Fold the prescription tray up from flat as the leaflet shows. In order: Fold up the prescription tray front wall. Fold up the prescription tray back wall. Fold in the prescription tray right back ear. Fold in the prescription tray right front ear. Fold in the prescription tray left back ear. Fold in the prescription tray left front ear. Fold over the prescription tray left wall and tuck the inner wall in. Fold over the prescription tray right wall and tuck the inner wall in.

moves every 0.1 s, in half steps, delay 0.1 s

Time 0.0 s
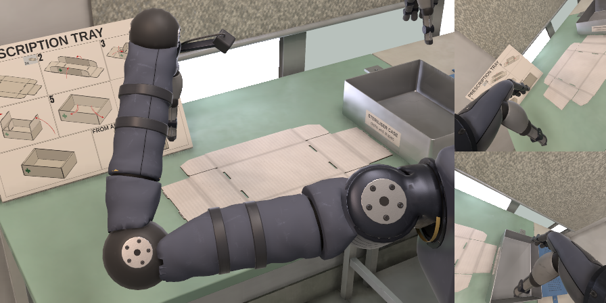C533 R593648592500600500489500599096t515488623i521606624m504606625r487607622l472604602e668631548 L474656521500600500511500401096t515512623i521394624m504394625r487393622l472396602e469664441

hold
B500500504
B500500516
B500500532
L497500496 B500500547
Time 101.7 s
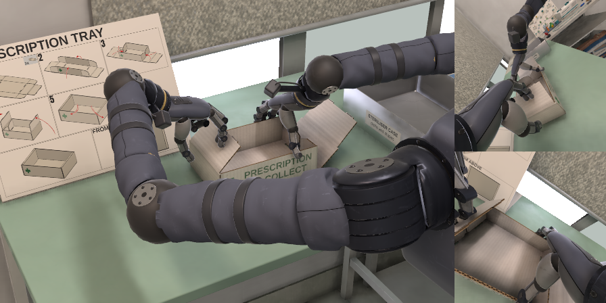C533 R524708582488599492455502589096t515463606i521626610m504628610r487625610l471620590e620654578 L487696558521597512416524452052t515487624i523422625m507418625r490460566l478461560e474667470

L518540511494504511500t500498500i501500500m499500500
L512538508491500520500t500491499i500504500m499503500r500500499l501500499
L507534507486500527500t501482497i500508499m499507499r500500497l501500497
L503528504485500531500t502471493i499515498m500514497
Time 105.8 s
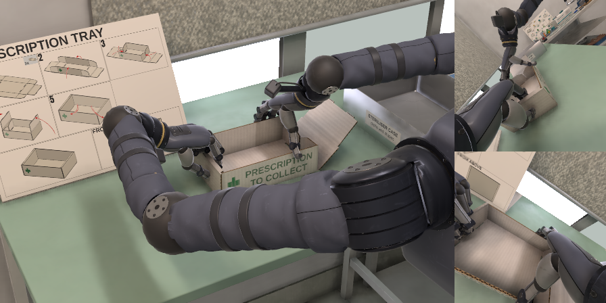C533 R524708582488599492455502589096t516464607i521626610m504628610r488626609l471620590e620654578 L489711559531594517415535460002t514459621i520442625m505442625r490456557l478458551e478675472

L503536504t506469482i500521490m500517489
L505540503e505506505
R499504506 L505544505492500501500
L507544505489500506500
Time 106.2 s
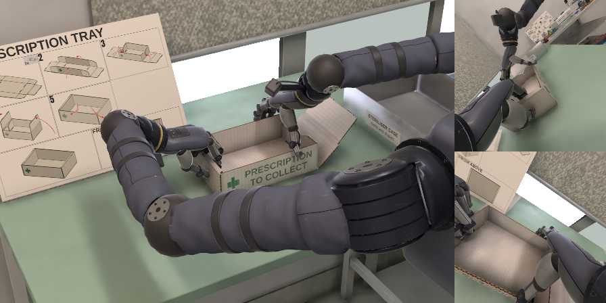C533 R524707582488599493455500589096t516463605i521628608m504629609r488627608l471621589e620654578 L488711559532593519416537460002t514458620i518441625m504441625r490456558l478458551e478675472

L507544507488498510500
Rr500499501 L507544507486498511500
L507544507486498511500
Rr500498501 L507544507486498511500
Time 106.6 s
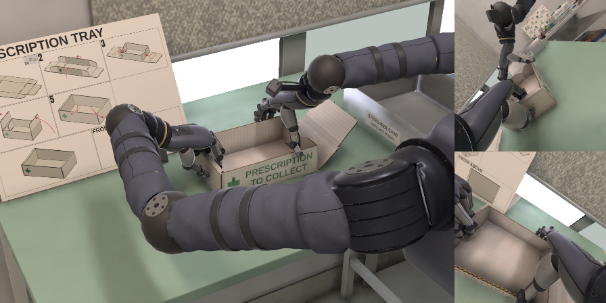C533 R524707582488599494455500589096t516463605i521628608m504629609r488628608l471621589e621654578 L488711559525595517414530459002t515458620i518441625m504441625r490456557l478458550e477673472

L507544505486498511500
R495506507 L507544505486500511500
Rr500498501 L507544505485500509500t503484493i502512495m501510495
L505542505487500506500t500499500i501500500m500500501r500500501
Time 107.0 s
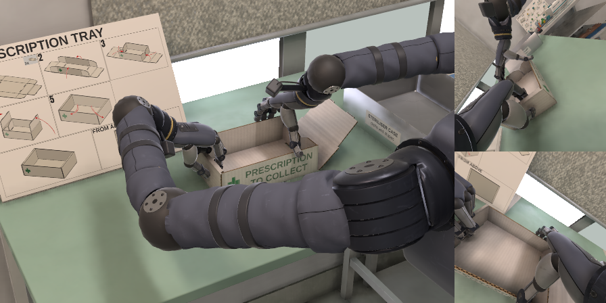C533 R524707582488599494455500589096t516463605i521628608m504629609r488627608l471621589e621654578 L489711559518598513412522458002t515458620i518441625m504441625r490456555l478458550e476672472

R499490506500500500500 L505542505t500501500i499498500m500498500
R503464506500498500500e505470505 L505542503490500502500t500502500i498497500m499497500
R513450504502492500500e520464509 Lt500502499i498496500m499496499
R530452499504484497500i500501499m500501499r500505496l499504495 L502540502490500502500t500507501i500492500m500492500r500501504l500501502
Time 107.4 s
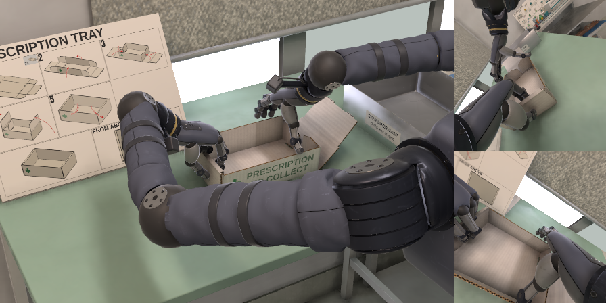C533 R524703582487599494455500589096t516463605i521628608m504629609r488626609l471621589e621651578 L489712560514598511411518457009t515463621i518438625m504438625r490456554l478458550e476671472

R550462496505478495500t500501501i500502499r500506495 Lt500520502i501482499m501483499r500502505l500501503
R562470494507472495500m500501499 L500538500488500502500t500525502i505480499m501481499r500503510l501502506
R567472491507468495500t499501500i500501499 Lt500518502i505483499m502486500r499502510l501501504
R567472491507466493500l500501499 Lt500506501i505497500m502497500r499501511l501503504
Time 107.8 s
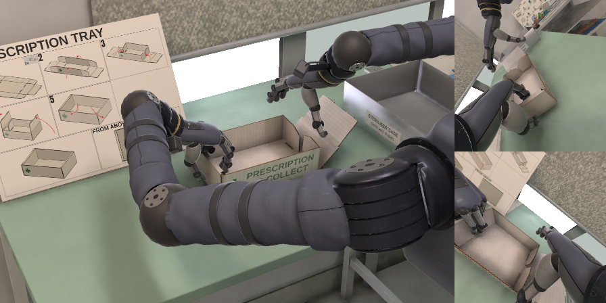C533 R535693580490599497441496581096t516463606i521629607m504630608r488631605l470624584e633646581 L490712560512599511411516457043t515480623i519421625m505422625r491458555l478459553e476671473

R568472493509466492500 L500528498488500502500t500499501i502504501m501503501r499500515l501502503
R568474493509466492500e584474494 L502514498487500504500i501506501r500499515e505502507
R554482493505474495500 L502500500487500504500m500504500r500498513e500488510
R526492498502488498500 L504490501489500506500i500503500m500503500r500497511l500499501
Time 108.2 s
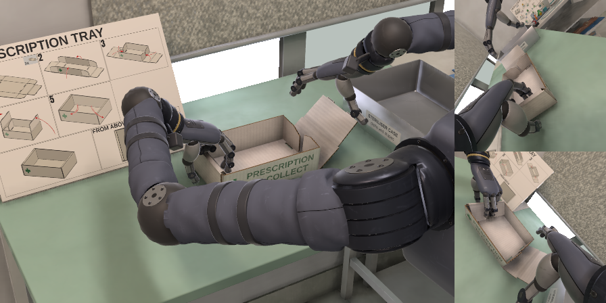C533 R550687577495600503422494563096t515464606i521629607m504630608r488631604l469625583e651641581 L489711560510599509411512456052t515486625i524419625m506419626r490461565l479462558e476671472

L502486502493500505500m500503500
Li500502500r500499505
R498500500 Lr500500497l500500501
L500500500498500500500r500501492
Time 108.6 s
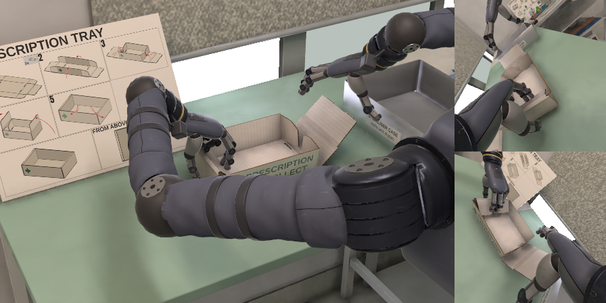C533 R554686577496600504419494559096t515464606i521629607m504630608r488631604l469625583e655640580 L489709560507600504411508456049t515486625i524421625m506422625r490459576l479461559e476668474

Li500499500r500501491
hold
L500502498m500500499
hold
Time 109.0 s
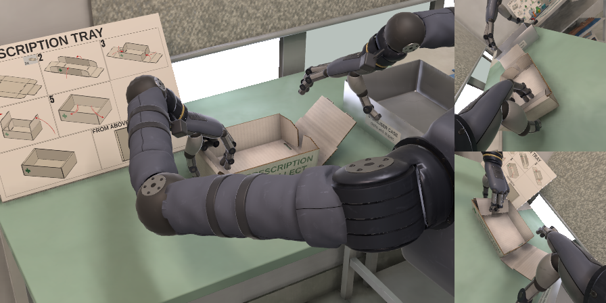C533 R554686577496600503419494559096t515464606i521629607m504630608r488631604l469625583e655640580 L489709560507600503411507456049t515486625i524421625m506422625r490460567l479461560e476668474

L500500498m500499500
L500500498
hold
hold
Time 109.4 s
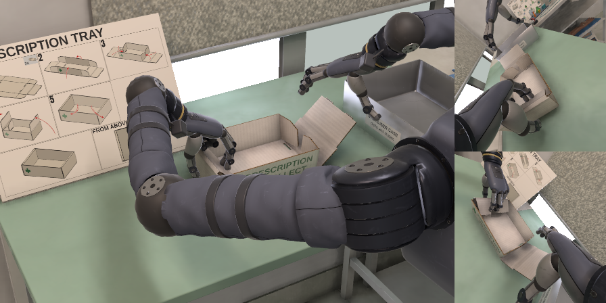C533 R554686577496600503419495559096t515464606i521629607m504630608r488631604l469625583e655640580 L489709560507600503411507456050t515486625i524420625m506421625r490460566l479461560e476668474

hold
Rt500502503i501497503m500499501r500498501 Li500501500
Rt501508509i502491510m501494507r499481508l501492508 Lm501500500
Rt502515513i502484514m502486512r500435504l503462522
Rt499519512i502480513m502485512r501418477l507426508
Rt501516509i501484509m501482511r503436453l509425471
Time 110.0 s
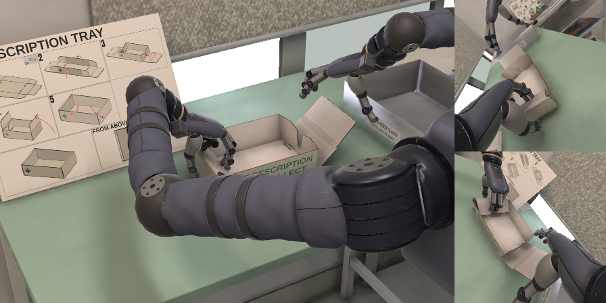C533 R554686577496600503419495559096t516471614i523622616m505624615r487605613l471613595e655640580 L489709559507600503411507456050t515486625i524421625m507421625r490460566l479461560e476668474

Rl506456457
Rt501505502m500493503r501494481l503488470 Lm499500500
Rt499502500l501499492
Rr500500499l501500498
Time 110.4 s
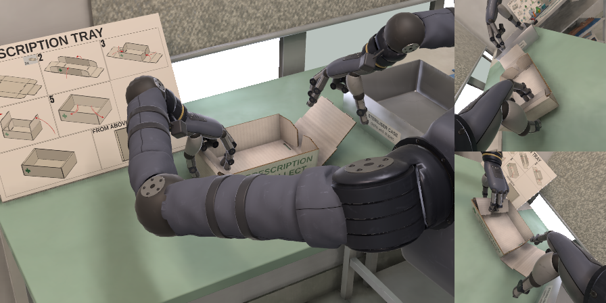C533 R554686577496600503419495559096t516488623i524605625m506607625r490541568l478539564e655640580 L489709559507600503411507456050t515486625i524421625m507421625r490460566l479461560e476668474

Rl500500498 L498502500502500498500t500493499i500504500m500503500r500500499l500500499
Rl500500498 L498502498503500495500t500492499r500500498l500499498
Rl500500498 L498504498503500493500t500492499i500504499m500504499r500500497
R500500498l500500498 L496504499503500491500t500494499i500504499m500504499l501499498
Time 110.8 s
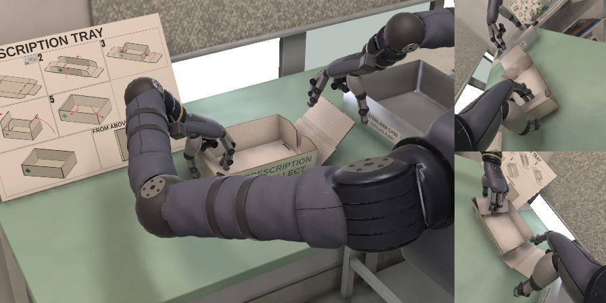C533 R554686577496600503419495559096t515488623i524604625m506606625r490541567l479539562e655640580 L489709559508600504411509456042t515480624i524423626m506423625r490460565l478461559e476668473

L496502499505500491500i500504500m500504500
L498502498505500493500t500497500m500503500
L498504498503500493500t500497500i499503500m500503500
L498504498503500493500t500496500i499503500m500503500
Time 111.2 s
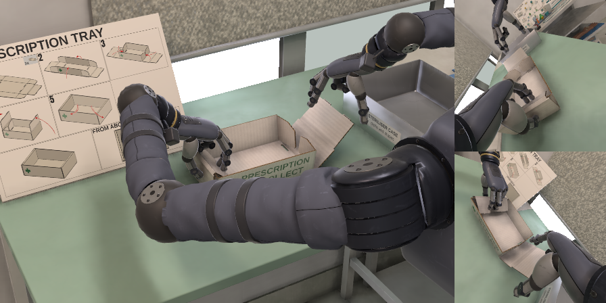C533 R554686577496600503419495559096t515488623i524604625m506606625r490541567l478539560e655640580 L489709559514599507412516456034t515476623i524427625m506427625r490460563l479460557e476670472

L498504500503500493500t501496499i500504499m500504499
L496504501505500493500t501495499i500505499m500504499
L498504498505500491500t501494499i500505499m500505499r500499499
L498504498503500491500t500493499
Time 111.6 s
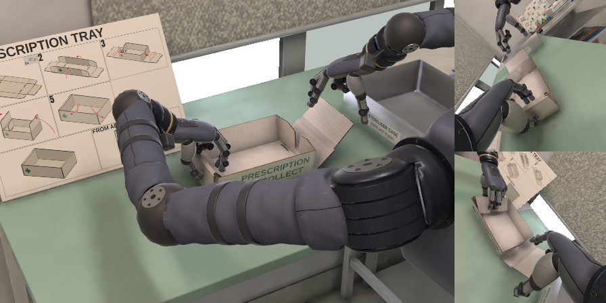C533 R554686577496600503419494559096t515488623i524604625m506606625r490541567l478539560e655640580 L488710559519598510412522457030t516474623i524429625m506429625r490460563l479460557e476671472

L498504498503500493500t500492498i500505499m500504499l500500499
L498504500503500493500t500491498i499506499m500505498r500500499
L498506500503500491500t500491498m500506498
L498506500505500491500t500491498i499507499m500507498
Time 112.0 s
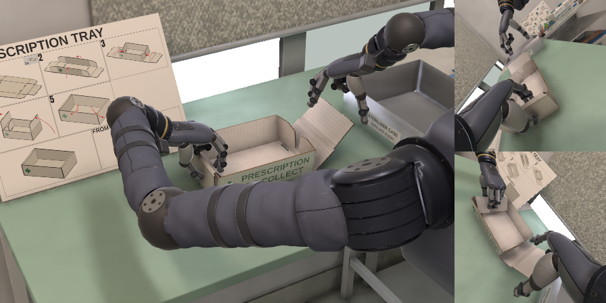C533 R554686577496600503419494559096t515488623i524604625m506606625r490541567l478539560e655640580 L488710559525596512414527457025t515471623i524430625m506430625r490459562l479460556e477672472

L498506498505500493500t501490498i499507499r500500499l500500499
L498506498503500493500t501489497i499508498m499508498
L498506500t501488497i499509498m499509498
Lt501487497i499510498m499510497r500499499
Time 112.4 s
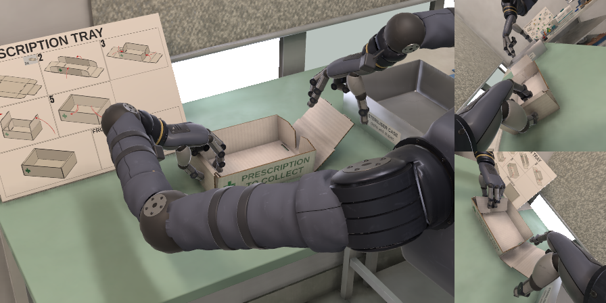C533 R554686577496600504419494559096t515488623i524604625m506606625r490541567l478539560e655640580 L487710559530594515416534458023t515469623i523431625m506431625r490459561l479460555e477674471

hold
Lt501485496i499511497m500510496
hold
Lt501483495i499512497m500511496r499500499l500500499
hold
Lt501482494i499513496m499512495l500499499
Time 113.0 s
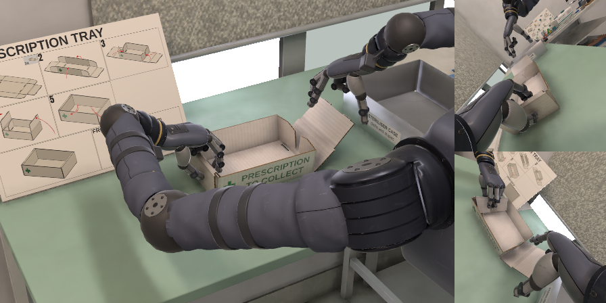C533 R554686577496600504419494559096t515488623i524604625m506606625r490541567l478539560e655640580 L487710559530594515416534458021t515468623i524432625m507432625r490459560l478460554e477674472

Lt502481493m499513495r500500499
Lt502480493i498514496
L502506502498500502500t501486496i499509498m500509497
L507504503492500515500t500497499i500502499m500502499
L511504504487500529500t500501500i500499500m500499500r500500501
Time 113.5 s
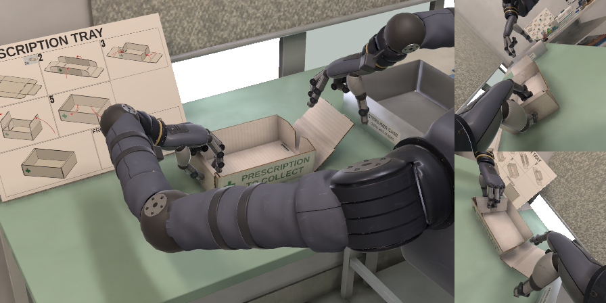C533 R554686577496600504419494559096t515488623i524604625m506606625r490541567l478539560e655640580 L487710559530594515416533458021t515468623i524432625m506432625r490459559l478459554e477674472

L513504506483500533500t500502500i500497500m500497500
L513502508483500533500t500502500i500496500m500496500e496470515
L513502508483500533500t500504500i500495500m500495500l500501501e497466519
L511502506483500533500t500506500i500496500m500495500r500500502l501502503e502472522
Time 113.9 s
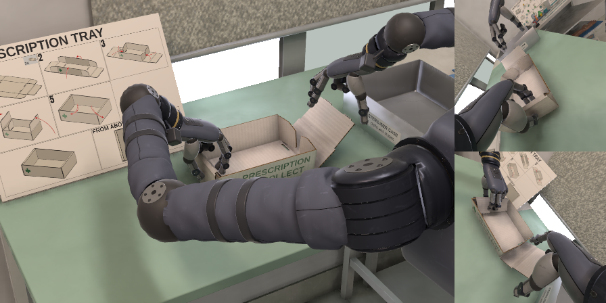C533 R554686577496600504419494559096t515488623i524604625m506606625r490541567l478539560e655640580 L489710560508600504411509456028t515473623i524429625m506429625r490459560l478459554e476669474

L511502504483500533500t500507501m500496501l501501504
L511504504483500533500t500506501r500500502l501501504
L509504505485500533500t500503501m500500501r500500502l500500502
L507506505485500533500m500501500r500500502l500500502
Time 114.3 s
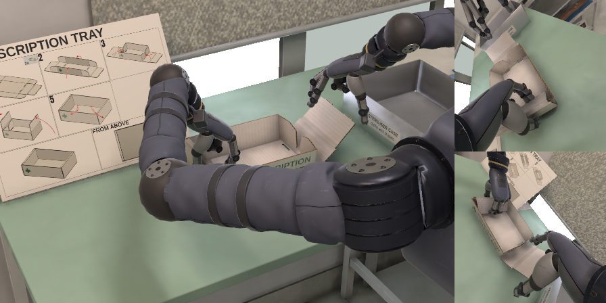C533 R554686577496600503419495559096t515488623i524604625m506606625r490541567l478539560e655640580 L490711560487599493411485456039t515479624i524425625m506424625r490459562l479461557e477663479

R500500500 L509506503483500533500t500499500r500500502
L509506503487500529500t500499500i499499500r500501503
L504504501492500515500t500494499i499502500m500502499r500501501
Lt501485497i499506499m500506498r500501499l501500498
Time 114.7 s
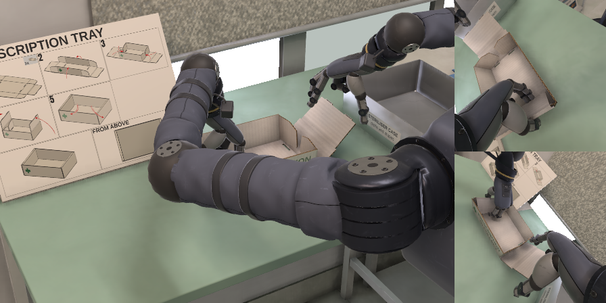C533 R554686577496600503419495559096t515488623i524604625m506606625r490541567l478539560e655640580 L491712561462590481419457460043t515483625i524425625m506425625r490459565l478461560e480660485

L498502500498500502500t502475494i499511498m500510497r500500497
L498502498t502478495m499510498r500500497l501500497
L498502498t501481496i499511498m499511498r500500497
L498502498t501482496i499512498m499512497l500500498
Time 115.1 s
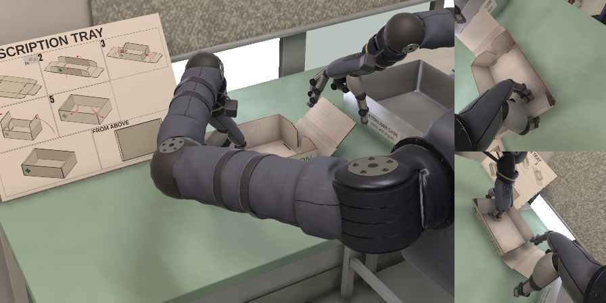C533 R554686577496600504419495559096t515488623i524604625m506606625r490541567l478539560e655640580 L491712561460589480420455460035t515476623i523426625m507426624r490460563l479461557e481659486

L496502499t501481496i499513498r500499498l500499498
Lt501479495m500512497r500499498
L496502499i499513497m500513496l500499498
L493504497t501478494
